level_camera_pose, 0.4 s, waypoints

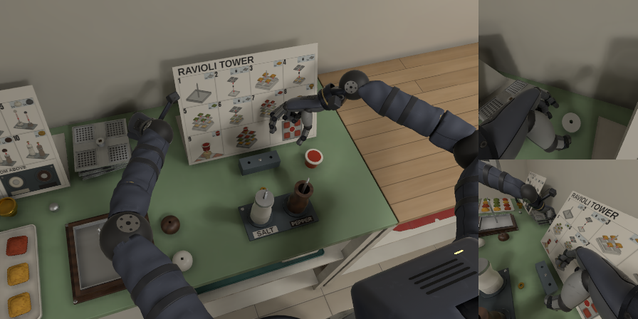R 194 864 611, -22 89 -40, -87 1 49, 64, tips 15 7 124, 24 86 125, 7 86 125, -10 40 66, -21 40 60. L -188 954 679, 21 89 40, 89 0 -45, 39, tips 14 -9 124, 15 -83 125, 6 -44 74, -10 -40 66, -21 -39 59. Base. Camera 1015, 6 85 52, 100 -7 0
R549716403478589460413501549064t500500500i500500500m500500500r500500500l500500500 L453738420521589540589500455039t500500500i500500500m500500500r500500500l500500500 B500500500

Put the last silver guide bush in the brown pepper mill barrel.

R549716403478589460413500549064l499500499 L455750426521589540589500455039
